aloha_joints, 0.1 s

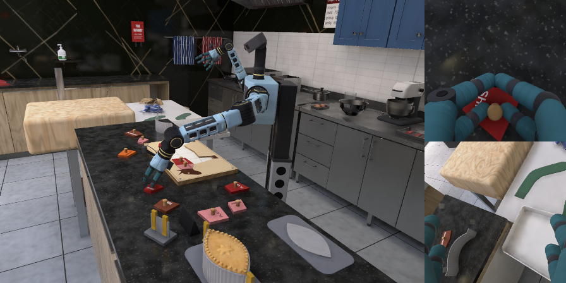R joints -4 78 64 118 83 -101 143, 397 -465 406, 80 -8 -60, -41 -80 -44, 112, tips 19 -66 131, 19 66 131, -19 66 131, -19 -66 131. L joints 95 76 -112 57 -63 52 -125, 534 612 37, 46 -6 -88, -12 -99 0, 0, tips 19 6 131, 19 -7 131, -19 -13 131, -19 13 131. Torso joints 788. Base. Camera 258 1689 612, 2 -94 -34, -100 -4 3
[1.649, 1.327, -1.960, 0.998, -1.098, 0.899, -2.182, 0.00, 0.019, 0.006, 0.131, 0.019, -0.007, 0.131, -0.019, -0.013, 0.131, -0.019, 0.013, 0.131, -0.066, 1.360, 1.125, 2.059, 1.446, -1.755, 2.495, 1.00, 0.019, -0.066, 0.131, 0.019, 0.066, 0.131, -0.019, 0.066, 0.131, -0.019, -0.066, 0.131, 0.788, 0.000, 0.000, 0.000]

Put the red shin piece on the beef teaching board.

[1.658, 1.331, -1.959, 1.001, -1.105, 0.907, -2.178, 0.00, 0.019, 0.004, 0.130, 0.019, -0.003, 0.129, -0.019, -0.007, 0.129, -0.019, 0.007, 0.129, -0.066, 1.360, 1.125, 2.059, 1.446, -1.755, 2.495, 1.00, 0.019, -0.066, 0.131, 0.019, 0.066, 0.131, -0.019, 0.066, 0.131, -0.019, -0.066, 0.131, 0.789, 0.000, 0.000, 0.000]
